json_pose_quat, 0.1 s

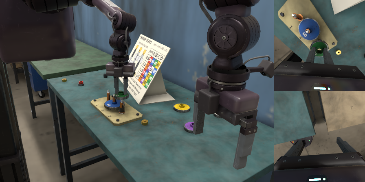R 331 -438 1090, 0 0 -100, 0 -100 0, 110. L 338 148 976, 0 0 -100, 84 -55 0, 25. Base. Camera 32 -748 1362, 36 85 -38, 92 -39 0
{"right": {"position": [0.331, -0.438, 1.090], "rotation": [0.001, -1.000, 0.000, 0.001], "gripper": 0.110}, "left": {"position": [0.338, 0.148, 0.976], "rotation": [0.001, 0.880, 0.475, 0.000], "gripper": 0.025}, "base": [0.000, 0.000, 0.000]}

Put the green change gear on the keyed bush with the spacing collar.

{"left": {"position": [0.339, 0.149, 0.960], "rotation": [0.001, 0.878, 0.479, 0.003], "gripper": 0.000}}
